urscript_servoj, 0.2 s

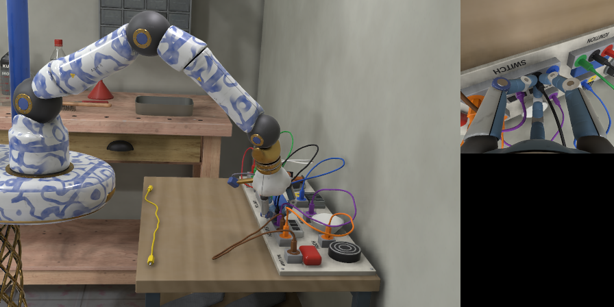R joints 12 52 12 82 21 40 -86, 646 51 46, 17 38 -91, 40 82 41, 6, tips 0 -8 142, 10 6 145, -10 7 145. Torso joints 530. Base. Camera 665 -1264 562, -10 96 -27, 99 13 6
servoj([0.2165, 0.9089, 0.2103, 1.4349, 0.3744, 0.7024, -1.4926])
rq_move(245)
set_thumb([0.000, -0.008, 0.142])
set_index([0.010, 0.006, 0.145])
set_middle([-0.010, 0.007, 0.145])
set_torso([0.530])
set_base([0.000, 0.000, 0.0000])

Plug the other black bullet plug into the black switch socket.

servoj([0.2156, 0.9173, 0.2088, 1.4265, 0.3730, 0.7048, -1.4921])
rq_move(247)
set_thumb([0.000, -0.009, 0.142])
set_index([0.010, 0.007, 0.145])
set_middle([-0.011, 0.008, 0.145])
set_base([0.000, 0.000, -0.0004])
